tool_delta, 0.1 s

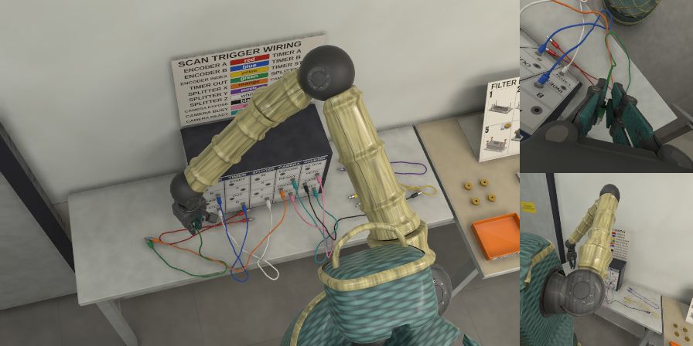R -149 1525 690, -2 100 3, -72 0 -70, 11. Base. Camera 1729, 3 87 49, 100 -3 0

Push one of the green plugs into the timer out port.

R537448503501501528489 B500500500
